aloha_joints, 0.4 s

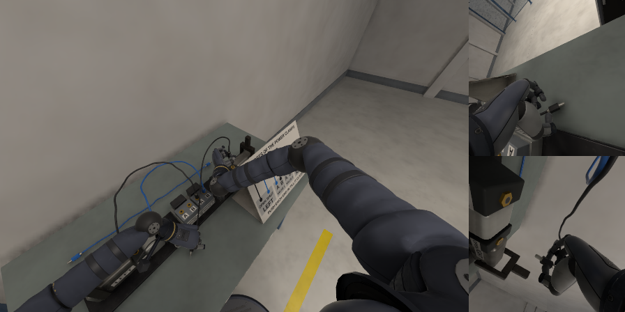R joints 74 14 -123 76 -6 -83 41, 678 -158 197, 60 -79 -12, 80 60 -3, 2, tips 19 34 106, 19 58 107, 7 45 63, -10 43 56, -22 41 51. L joints 26 35 -59 100 -114 64 109, 383 80 39, 18 3 -98, 38 92 10, 16, tips 17 -25 106, 17 -69 107, 7 -44 74, -10 -40 66, -21 -39 59. Torso joints 883. Base. Camera 128 -21 746, 68 -19 -71, -27 -96 0
[0.461, 0.607, -1.035, 1.739, -1.996, 1.120, 1.911, 0.17, 0.017, -0.025, 0.106, 0.017, -0.069, 0.107, 0.007, -0.044, 0.074, -0.010, -0.040, 0.066, -0.021, -0.039, 0.059, 1.294, 0.240, -2.145, 1.326, -0.113, -1.443, 0.718, 0.03, 0.019, 0.034, 0.106, 0.019, 0.058, 0.107, 0.007, 0.045, 0.063, -0.010, 0.043, 0.056, -0.022, 0.041, 0.051, 0.883, 0.000, 0.000, 0.000]

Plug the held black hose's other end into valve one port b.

[0.413, 0.601, -1.040, 1.680, -2.005, 1.002, 1.773, 0.17, 0.017, -0.025, 0.107, 0.017, -0.069, 0.108, 0.007, -0.044, 0.074, -0.010, -0.040, 0.066, -0.021, -0.039, 0.059, 1.294, 0.239, -2.145, 1.327, -0.113, -1.445, 0.718, 0.00, 0.021, 0.050, 0.097, 0.021, 0.043, 0.099, 0.007, 0.045, 0.063, -0.010, 0.044, 0.055, -0.022, 0.041, 0.051, 0.883, 0.000, 0.000, 0.000]
